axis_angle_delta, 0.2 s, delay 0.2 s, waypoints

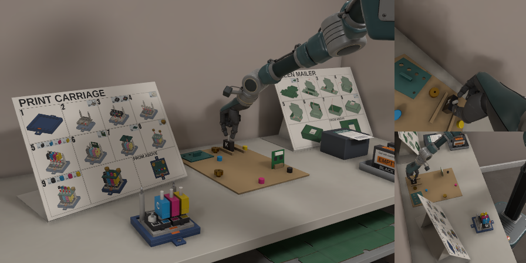R 550 -589 67, 1 0 -100, 88 -48 1, 9, tips 15 30 124, 15 64 125, 6 44 74, -10 40 66, -21 39 60. Base. Camera 53 692 445, 42 -87 -26, -90 -44 1

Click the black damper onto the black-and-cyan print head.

position: 0.0 0.0 -0.9; rotation: 0.33 -0.93 -0.12 0.1; gripper: 1.0; thumb: 0.0 0.0 0.0; index: 0.0 0.0 0.0; middle: 0.0 0.0 -0.1; ring: 0.0 0.0 -0.1; little: -0.1 0.0 -0.1
base: 0.0 0.0 0.0
